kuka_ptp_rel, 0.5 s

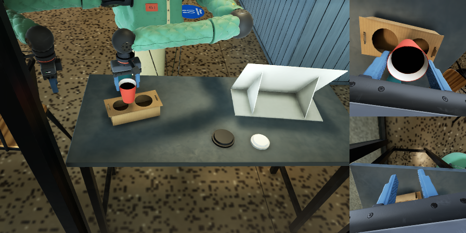R joints 125 86 -117 116 -85 96 -61, 597 -580 1031, 0 0 -100, -100 1 0, 41. L joints 95 0 -89 90 -85 91 -90, 656 -302 1017, 0 0 -100, 0 -100 0, 73. Torso joints 616. Base. Camera 1547 -464 1765, -64 28 -72, 34 94 6

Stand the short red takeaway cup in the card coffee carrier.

R: PTP_REL {A1 0.01, A2 -0.09, A3 0.01, A4 0.06, A5 0.01, A6 0.02, A7 0.13}
L: PTP_REL {A1 -0.84, A2 -2.77, A3 -0.76, A4 -2.15, A5 -0.85, A6 -0.85, A7 0.54}
L: GRIP(68.0)
